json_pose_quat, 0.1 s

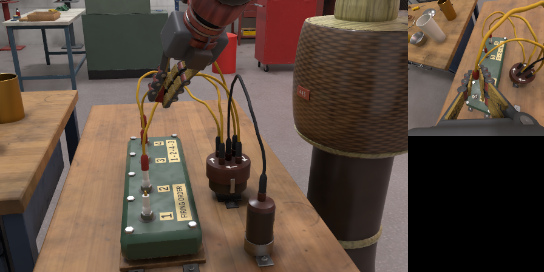R 649 209 299, 25 -61 -75, -97 -15 -21, 14. Base. Camera 803 908 512, -30 -87 -39, -95 32 0
{"arm": {"position": [0.649, 0.209, 0.299], "rotation": [0.149, 0.685, -0.636, 0.323], "gripper": 0.014}, "base": [0.000, 0.000, 0.000]}

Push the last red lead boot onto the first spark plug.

{"arm": {"position": [0.670, 0.245, 0.251], "rotation": [0.168, 0.755, -0.527, 0.353], "gripper": 0.000}}
